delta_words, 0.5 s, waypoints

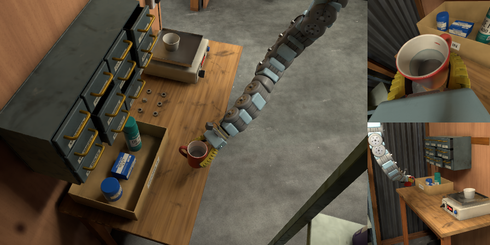R 37 1077 582, -73 47 -49, -55 0 83, 73. Base. Camera 1222, 0 82 57, 100 1 0

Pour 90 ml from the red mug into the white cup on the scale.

R left 14 up 9 away 71 cw 9 close 14 B499500500
